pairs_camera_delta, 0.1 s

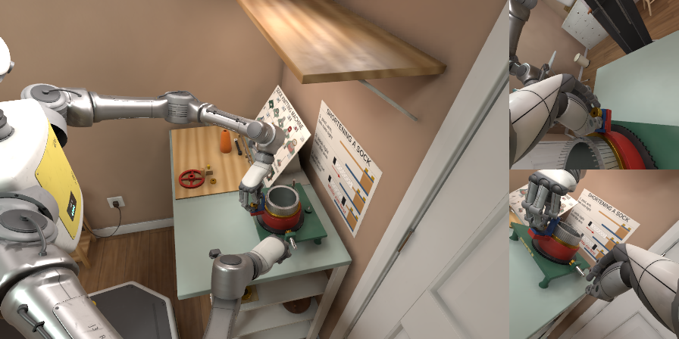R 61 253 871, 27 50 82, 68 -71 21, 7, tips 17 39 135, 26 62 136, 7 62 135, -10 43 72. L -1 115 1010, 15 84 52, 65 -48 59, 18, tips 16 -36 133, 26 -70 135, 6 -70 134, -11 -44 63. Base. Camera 898, 4 -75 -66

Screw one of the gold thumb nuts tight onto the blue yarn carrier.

R: position x=-1 y=+0 z=-1 grip=-1 thumb thumb_x=+0 thumb_y=+0 thumb_z=+0 middle middle_x=+0 middle_y=+0 middle_z=+0 ring ring_x=+0 ring_y=+0 ring_z=+0 | L: position x=-1 y=+1 z=+0 rotation rx=+1.0 ry=-6.0 rz=-4.9 grip=+1 thumb thumb_x=+0 thumb_y=+0 thumb_z=-1 index index_x=+0 index_y=-1 index_z=+0 middle middle_x=+0 middle_y=-1 middle_z=+0 ring ring_x=+0 ring_y=+1 ring_z=+1 | base forward=+0 left=+0 turn_left=+0.0
